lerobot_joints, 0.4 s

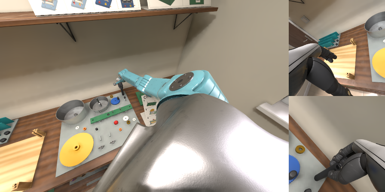R joints 42 35 -14 36 28 -43 13, 558 -554 114, -1 0 -100, 87 -49 0, 10, tips 16 34 124, 25 59 126, 6 59 125. L joints 50 30 -43 119 31 -105 52, 467 152 345, 0 0 -100, -100 0 0, 96, tips 15 12 123, 21 -106 124, 4 -106 125. Torso joints 508. Base. Head -62 47. Camera 58 -70 714, 32 -60 -73, -88 -47 0
{"right_j1.pos": 42.3, "right_j2.pos": 34.5, "right_j3.pos": -14.0, "right_j4.pos": 35.5, "right_j5.pos": 27.9, "right_j6.pos": -42.5, "right_j7.pos": 12.5, "right_grip.pos": 11, "right_thumb_x.pos": 15.8, "right_thumb_y.pos": 34.2, "right_thumb_z.pos": 124.2, "right_index_x.pos": 25.0, "right_index_y.pos": 59.2, "right_index_z.pos": 126.1, "right_middle_x.pos": 6.2, "right_middle_y.pos": 59.4, "right_middle_z.pos": 125.3, "left_j1.pos": 49.6, "left_j2.pos": 30.1, "left_j3.pos": -43.0, "left_j4.pos": 119.4, "left_j5.pos": 30.6, "left_j6.pos": -104.5, "left_j7.pos": 51.7, "left_grip.pos": 100, "left_thumb_x.pos": 15.2, "left_thumb_y.pos": 12.0, "left_thumb_z.pos": 123.1, "left_index_x.pos": 21.2, "left_index_y.pos": -105.7, "left_index_z.pos": 124.2, "left_middle_x.pos": 4.1, "left_middle_y.pos": -106.2, "left_middle_z.pos": 125.3, "t1.pos": 507.6, "forward.pos": 0.0, "left.pos": 0.0, "turn_left.pos": 0.0, "pan.pos": -61.9, "tilt.pos": 47.3}

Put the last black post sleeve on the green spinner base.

{"right_j1.pos": 36.2, "right_j2.pos": 41.7, "right_j3.pos": -11.4, "right_j4.pos": 53.9, "right_j5.pos": 35.2, "right_j6.pos": -53.7, "right_j7.pos": 8.2, "right_grip.pos": 0, "right_thumb_x.pos": 16.7, "right_thumb_y.pos": 49.3, "right_thumb_z.pos": 119.2, "right_index_x.pos": 22.6, "right_index_y.pos": 49.5, "right_index_z.pos": 122.9, "right_middle_x.pos": 6.0, "right_middle_y.pos": 52.5, "right_middle_z.pos": 122.5, "left_j1.pos": 49.6, "left_j2.pos": 30.0, "left_j3.pos": -43.0, "left_j4.pos": 119.4, "left_j5.pos": 30.6, "left_j6.pos": -104.5, "left_j7.pos": 51.7, "left_grip.pos": 100, "left_thumb_x.pos": 15.2, "left_thumb_y.pos": 12.0, "left_thumb_z.pos": 123.1, "left_index_x.pos": 21.2, "left_index_y.pos": -105.7, "left_index_z.pos": 124.2, "left_middle_x.pos": 4.1, "left_middle_y.pos": -106.2, "left_middle_z.pos": 125.3, "t1.pos": 507.6, "forward.pos": 0.0, "left.pos": -0.1, "turn_left.pos": 0.0, "pan.pos": -61.9, "tilt.pos": 47.3}
